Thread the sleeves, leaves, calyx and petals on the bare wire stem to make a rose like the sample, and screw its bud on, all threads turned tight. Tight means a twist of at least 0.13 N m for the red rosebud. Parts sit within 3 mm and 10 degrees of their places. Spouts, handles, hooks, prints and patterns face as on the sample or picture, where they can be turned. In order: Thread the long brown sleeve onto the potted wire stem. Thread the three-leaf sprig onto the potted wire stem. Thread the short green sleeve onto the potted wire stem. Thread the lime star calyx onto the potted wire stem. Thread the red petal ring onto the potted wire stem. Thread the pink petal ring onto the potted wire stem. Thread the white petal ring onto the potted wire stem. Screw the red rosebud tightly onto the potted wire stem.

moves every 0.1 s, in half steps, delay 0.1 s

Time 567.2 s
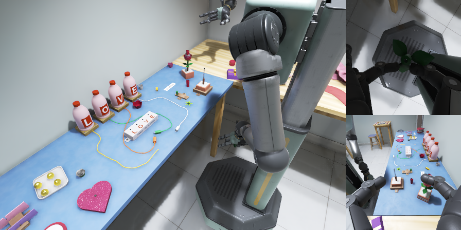C541 R560594574446526420417499556060t500460637i523602629m500538639r477603629e633541570 L581726446506591540598501482015t500519629i523410639m500486631r477409639e569627345

L492410510537500493500t500496498i500503501m500506497
L492406510535500493500t500495498i500504502m500507497r500504503
L488404509534500496500i500505502
L486402510532500496500i500506503r500504502e465470457
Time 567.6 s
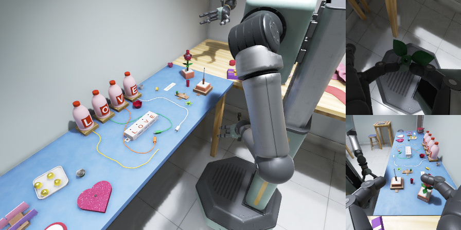C541 R560594574446526420417499556060t500460637i523602629m500538639r477603629e633541570 L580706448511578562598501482015t500519629i523415642m500487631r477408638e564619332

L480402511528500495500
L476404512524500496500
L470404512522504497500i500502501m500506498r500497498
L466406511520510499500m500506497
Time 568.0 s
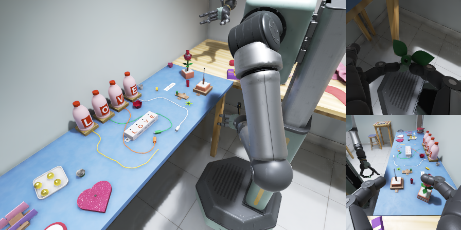C541 R560594574446526420417499556060t500460637i523602629m500538639r477603629e633541570 L576685451513563577598501482015t500519629i523421644m500487631r477415643e557613324

L457408511516514500500m500507497
L449412511513518501500t500496498i500499500m500505497r500495497
L441418511507520504500i500497499m500506497r500495497
L433426511504520507500
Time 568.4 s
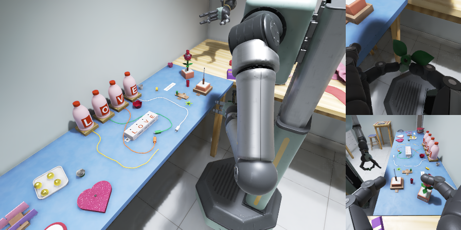C541 R560594574446526420417499556060t500460637i523602629m500538639r477603629e633541570 L567665454521553582596503473015t500519629i523421645m500486631r477414642e543609321

L424438511500520508500i500499499
L416452509496520509500i500499499m500505498
L405468509493520512500t500497498i500498499r500498498
L400480511490520517500i500496498m500504498r500497498
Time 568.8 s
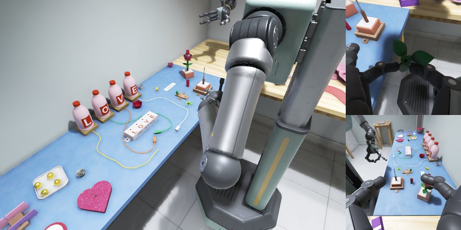C541 R560594574446526420417499556060t500460637i523602629m500538639r477603629e634541570 L550651457530555578591509459015t500519629i523419644m500486631r477410640e522606325

L399494509485518520500i500494497r500496497
L403506508481516523500i500494497r500494496
L409516508481514523500i500495497
L415522507480512526500i500497498r500496497
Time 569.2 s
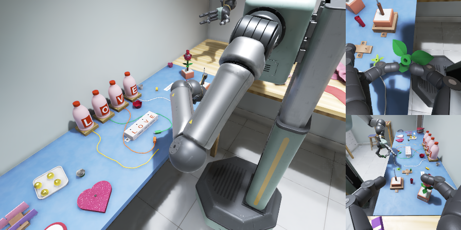C541 R560594574446526420417499556060t500460637i523602629m500538639r477603629e634541570 L528649459531567567583516446015t500519629i523413641m500486631r477409638e503605336

L421526507480512526500
L426528508480510528500
L432530507480508528500
L436530508481506530500e463492557
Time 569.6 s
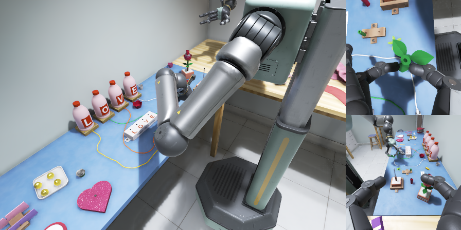C541 R560594574446526420417499556060t500460637i523602629m500538639r477603629e634541570 L510655461522581554574522436015t500519629i523411639m500486631r477405636e493605349

L440534507481504530500e456480554
L442536506481502530500m500505498e455474552
L444534508483502529500i500501501m500505497r500501501e468484553
L448532507483500529500e476488551
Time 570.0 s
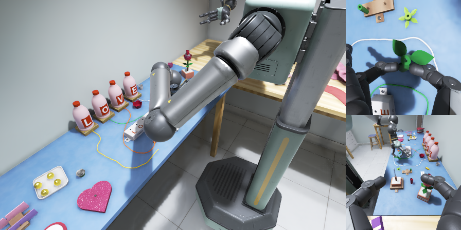C541 R560594574446526420417499556060t500460637i523602629m500538639r477603629e634541570 L496663463505591541566527430015t500519629i523410639m500486631r477405635e485602361

L462528505487500522500i500502501e480488542
L474520502491500515500t500496498m500506497r500502501e487490530
R501496496 L487510499496500509500t500497499m500504498r500501501
Li500499499r500499499
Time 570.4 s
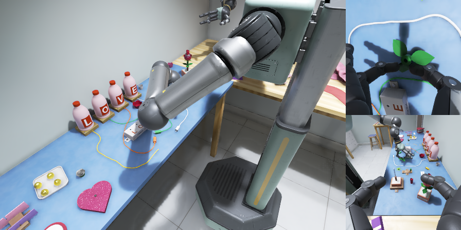C541 R560594574446526420417499556060t500460637i523602629m500538639r477603629e634541570 L487669464491594532561530427015t500519629i523412640m500486631r477405636e481599369

L503498497500500500500i500498499
hold
hold
Li500499499r500496497
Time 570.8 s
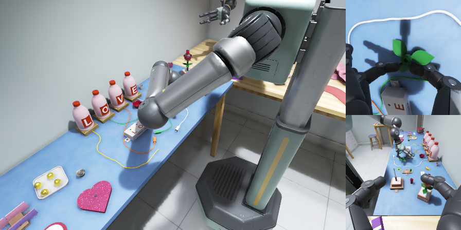C541 R560594574446526420417499556060t500460637i523602629m500538639r477603629e634541570 L486670464488595530561531427015t500519629i523411639m500486631r477408638e481599370

hold
hold
L503498495
hold
hold
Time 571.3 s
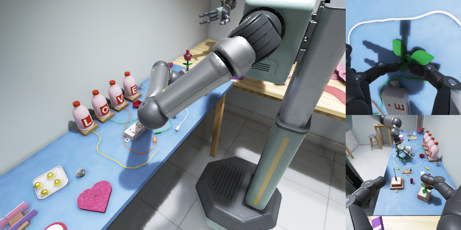C541 R560594574446526420417499556060t500460637i523602629m500538639r477603629e634541570 L486670464488595530561531427015t500519629i523410638m500486631r477406636e481599370

L500500498
hold
L501502498
L501510498
L501516498
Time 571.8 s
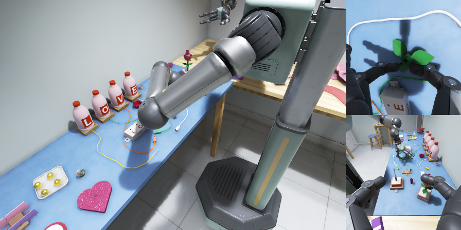C541 R560594574446526420417499556060t500460637i523602629m500538639r477603629e634541570 L487670464488595530561531427015t500519629i523410638m500486631r477406636e481599370

L500520498
L500520498
L501518498
L501512498
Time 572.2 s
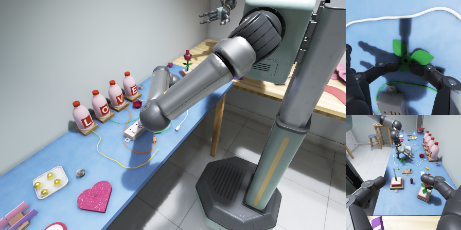C541 R560594574446526420417499556060t500460637i523602629m500538639r477603629e634541570 L486675464488595530561531427015t500519629i523410638m500486631r477406636e482601369

L500506498
hold
Lt500497498i500501501m500505498r500499499
Li500502502
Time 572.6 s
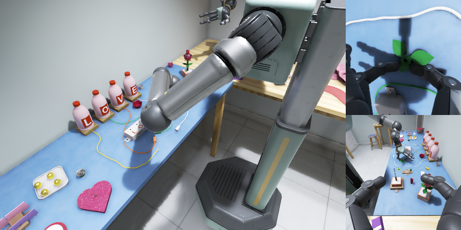C541 R560594574446526420417499556060t500460637i523602629m500538639r477603629e634541570 L487676464489595530561531427015t500518629i523410638m500486631r477406636e482602369

Lt500498499i500501501m500503499r500499500
Lt500500501i500500499m500501500r500499499
L500502498502498500500i500499499m500499500
Lt500501500
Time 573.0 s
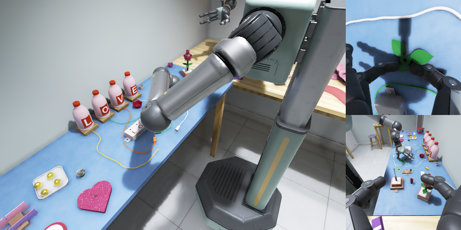C541 R560594574446526420417499556060t500460637i523602629m500538639r477603629e634541570 L487676464489595530561530427015t500519629i523411639m500486631r477407637e482602369

Lt500502500m500498499
L501500498500500502500t500503500
L501498498t500507501m500495500
L501494498500502502500t500511501i500494496m500491500r500496497
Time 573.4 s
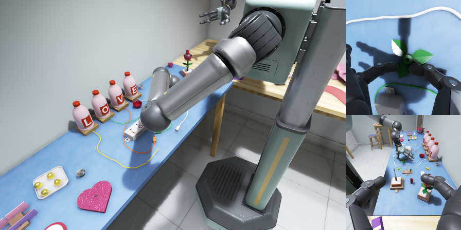C541 R560594574446526420417499556060t500460637i523602629m500538639r477603629e634541570 L486676464489595530561530427017t500519628i523410638m500484631r477406636e482602369

L501492498t500512502i500491494r500494495
L501490498496504501500t500507500i500490493r500493494
L502490500489508499500t500500499i500493495e483488537
L502492501481514497500t500497499r500496497e472474561
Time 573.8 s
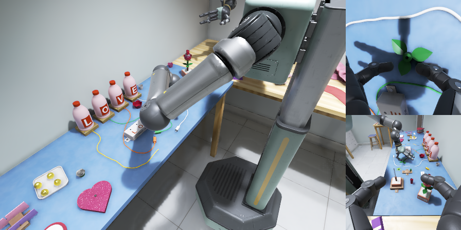C541 R560594574446526420417499556060t500460637i523602629m500538639r477603629e634541570 L487674464489595528559529425036t500529629i523400632m500476631r477400632e482601370

L502494500476518496500i500498498e469464574
L502492500474520496500e472460575
L503492497476518496500i500497497e478462569
L503494497483514496500e485468553
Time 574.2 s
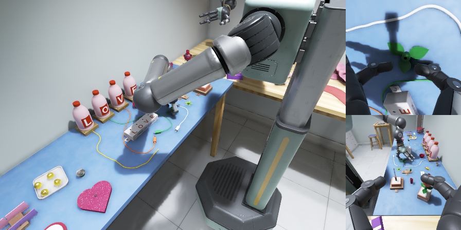C541 R560594574446526420417499556060t500460637i523602629m500538639r477603629e634541570 L487673464495599512549513414033t500527629i523400631m500476631r477397629e476595384

L503498497489508497500
L501498498
hold
hold
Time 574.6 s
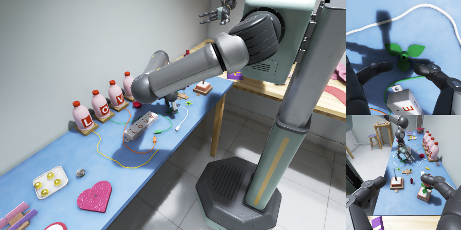C541 R560594574446526420417499556060t500460637i523602629m500538639r477603629e634541570 L488672464497600505545506411033t500526629i523400631m500476631r477397629e474590391

hold
hold
hold
L499502496500496500500e497494505
L497508497500492500500e496490507
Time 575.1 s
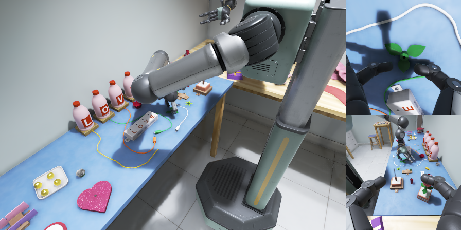C541 R560594574446526420417499556060t500460637i523602629m500538639r477603629e634541570 L487672464497600505545506411033t500526629i523400631m500476631r477397629e474590391

L497512497498492500500e498492507
L500516498500494500500e500496508
L501518498e498494507
L499518496e497494505
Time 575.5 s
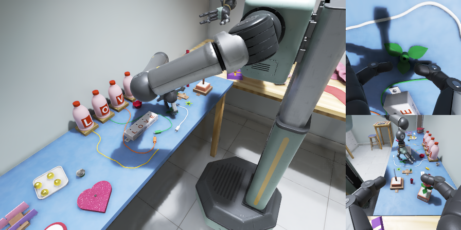C541 R560594574446526420417499556060t500460637i523602629m500538639r477603629e634541570 L487675464497600504550505414033t500526629i523400631m500476631r477397629e473589392

L500510498
Li500496497
Lt500500501
Li500498498
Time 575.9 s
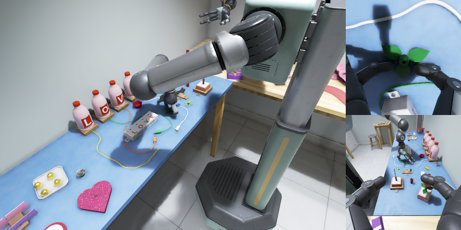C541 R560594574446526420417499556060t500460637i523602629m500538639r477603629e634541570 L487677464497600505550506414033t500526628i523399631m500476631r477397629e473588392

L500502498t500499502m500502500
Lt500496501m500505500
Lm500505500
Lt500496501m500505500
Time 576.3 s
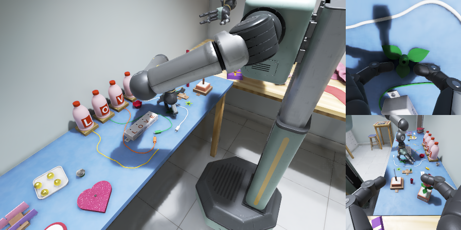C541 R560594574446526420417499556060t500460637i523602629m500538639r477603629e634541570 L487677464497600504550505414029t500525628i523397629m500478631r477397629e473588392

Lt500497501m500505500
Lm500505500
Lt500497501m500505500
Lt500497501m500505500
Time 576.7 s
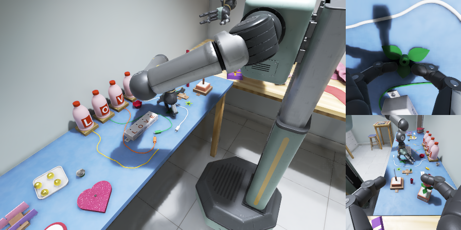C541 R560594574446526420417499556060t500460637i523602629m500538639r477603629e634541570 L487677464497600504550505414020t500522628i523397629m500484631r477397629e473588392

Lt500497501m500505500
Lt500496501m500505500
Lt500496501m500505500
Lt500496501m500505500
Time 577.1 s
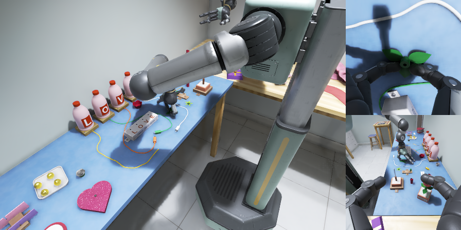C541 R560594574446526420417499556060t500460637i523602629m500538639r477603629e634541570 L487677464497600504550505414012t500519628i523397629m500489631r477397629e473588392

Lt500501500m500501499
Lt500499499i500502502m500504497r500501501
L501502498t500498498i500506505m500505496r500504503
L501488498r500506505e494484508
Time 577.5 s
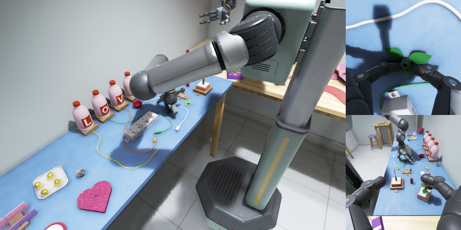C541 R560594574446526420417499556060t500460637i523602629m500538639r477603629e634541570 L487677464497600505550506414009t500518628i523398630m500491630r477398630e473588392

L501468498t500497499i500506505m500504498r500506505e486464512
L502440500499502502500i500506505m500504499r500506505e476430518
L504418499499504502500t500497500i500506505r500506505e473406523
L504404499499506502500t500497499r500505504e475390525
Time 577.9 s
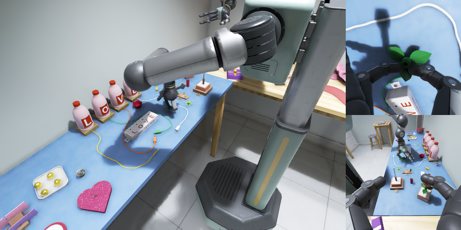C541 R560594574446526420417499556060t500460637i523602629m500538639r477603629e634541570 L487668464496600504549506413007t500517628i523405636m500493629r477405635e470580394

L504398499496506501500t500496499i500502501m500504499r500502502e482382527
L504396501496506501500t500495498i500501500m500505498e491376529
L507396504497506503500i500501500m500507497r500501501e501372527
L513398509497506503500t500495498r500501501e515370533
